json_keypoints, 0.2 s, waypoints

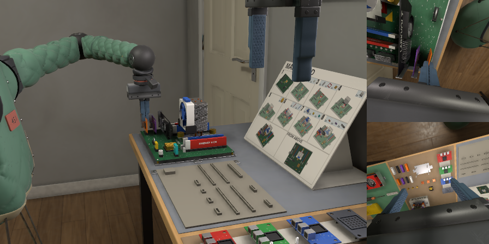R 575 -591 363, 0 0 -100, 0 100 0, 110. L 533 254 74, 1 0 -100, -100 0 -1, 1. Base. Camera 324 -1054 435, 25 93 -28, 96 -26 -2
{"right": {"points": [575.6, -590.9, 482.8, 575.4, -655.8, 362.7, 575.4, -525.8, 362.8]}, "left": {"points": [531.9, 253.4, 193.9, 522.3, 253.6, 73.9, 542.9, 253.6, 74.0]}, "base": [0.0, 0.0, 0.000]}

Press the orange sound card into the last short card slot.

{"right": {"points": [575.5, -591.1, 482.6, 575.3, -656.0, 362.5, 575.3, -526.0, 362.7]}, "left": {"points": [531.3, 252.7, 173.3, 521.4, 252.5, 53.3, 541.4, 252.5, 53.3]}}
